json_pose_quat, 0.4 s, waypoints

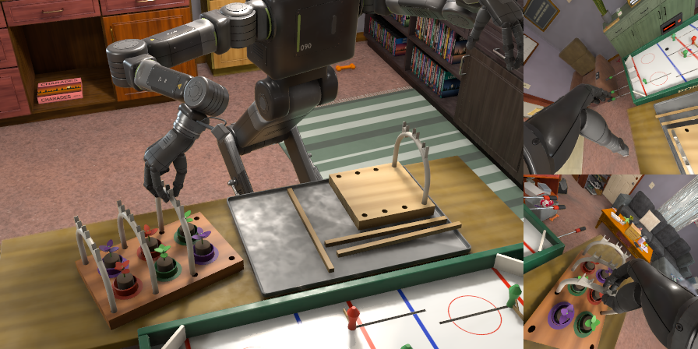R 399 -599 200, 0 -4 -100, -1 -100 4, 8, tips 16 34 125, 24 56 126, 7 57 125, -10 43 56, -22 42 50. L 599 81 426, 0 0 -100, -100 0 0, 96, tips 15 12 123, 21 -106 124, 4 -106 125, -13 -107 122, -28 -104 102. Base. Camera 1406 -931 979, -71 40 -58, 50 87 -2
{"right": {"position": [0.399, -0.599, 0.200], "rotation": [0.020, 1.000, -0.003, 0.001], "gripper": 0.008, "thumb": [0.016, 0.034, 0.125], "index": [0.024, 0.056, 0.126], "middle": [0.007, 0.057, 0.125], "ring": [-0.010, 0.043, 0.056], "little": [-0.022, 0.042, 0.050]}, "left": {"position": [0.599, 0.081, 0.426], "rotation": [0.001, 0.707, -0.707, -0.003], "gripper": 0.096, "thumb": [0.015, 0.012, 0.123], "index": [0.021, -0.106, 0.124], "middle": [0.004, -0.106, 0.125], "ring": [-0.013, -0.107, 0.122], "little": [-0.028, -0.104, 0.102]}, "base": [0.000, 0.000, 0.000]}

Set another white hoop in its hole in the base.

{"right": {"position": [0.399, -0.599, 0.194], "rotation": [0.015, 1.000, 0.008, 0.007], "gripper": 0.000, "thumb": [0.018, 0.045, 0.121], "index": [0.022, 0.048, 0.123], "middle": [0.006, 0.053, 0.124]}}
